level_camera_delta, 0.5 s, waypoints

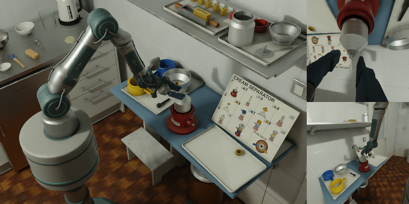R 84 1197 1430, 73 59 34, -31 -15 94, 47. Base. Camera 1449, -3 67 74, 100 4 0

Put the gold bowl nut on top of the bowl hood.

R464451471458469488500 B501499500
